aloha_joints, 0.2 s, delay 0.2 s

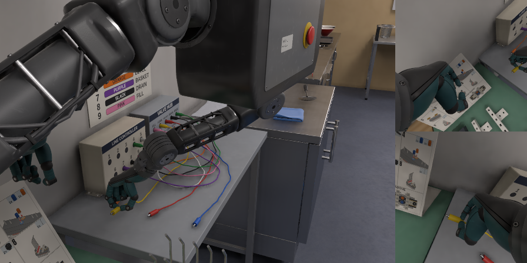R joints 12 24 -68 98 -8 -52 79, 358 30 62, -6 30 -95, 100 8 -4, 0, tips 17 37 106, 19 54 108, 7 44 63, -10 43 56. L joints -8 69 -23 142 33 -75 58, 334 258 266, -21 0 -98, -98 1 21, 8, tips 17 -30 107, 18 -64 108, 6 -44 74, -10 -40 66. Torso joints 630. Base. Camera -306 647 672, 50 -77 -39, -84 -55 0
[-0.134, 1.211, -0.393, 2.473, 0.579, -1.301, 1.008, 0.09, 0.017, -0.030, 0.107, 0.018, -0.064, 0.108, 0.006, -0.044, 0.074, -0.010, -0.040, 0.066, 0.202, 0.426, -1.181, 1.717, -0.145, -0.905, 1.372, 0.00, 0.017, 0.037, 0.106, 0.019, 0.054, 0.108, 0.007, 0.044, 0.063, -0.010, 0.043, 0.056, 0.630, 0.000, 0.000, 0.000]

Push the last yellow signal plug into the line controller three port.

[-0.133, 1.210, -0.394, 2.473, 0.577, -1.301, 1.007, 0.09, 0.017, -0.029, 0.107, 0.017, -0.064, 0.108, 0.006, -0.044, 0.074, -0.010, -0.040, 0.066, 0.099, 0.453, -1.011, 1.849, -0.203, -1.190, 1.606, 0.00, 0.019, 0.048, 0.101, 0.021, 0.044, 0.101, 0.007, 0.045, 0.063, -0.010, 0.042, 0.056, 0.630, 0.000, 0.000, 0.000]
